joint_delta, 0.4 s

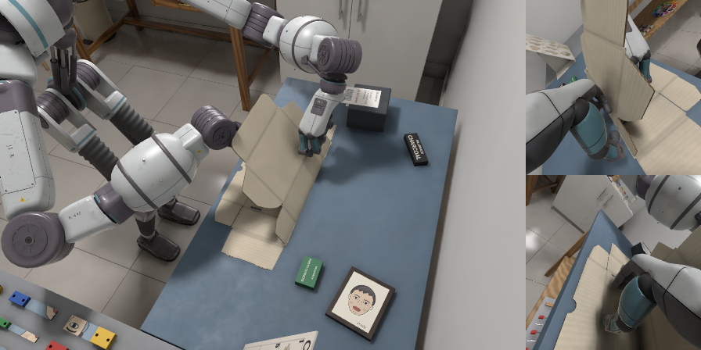R joints 66 45 -54 120 51 -59 -20, 633 -57 23, 33 -5 -94, 26 97 4, 67, tips 17 15 152, 27 100 154, 6 105 154. L joints 79 22 -46 86 71 -92 -55, 748 24 60, 10 16 -98, 17 97 17, 26, tips 24 -26 133, 25 -90 135, 9 -54 93. Torso joints 433. Base. Camera 973 -712 881, -31 55 -78, 91 40 -8

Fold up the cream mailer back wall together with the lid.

R493498492479504515482505t504497501i503504501m500500500 L463528472601382551584501t500500501i499497501m500500499 T499 B500500500
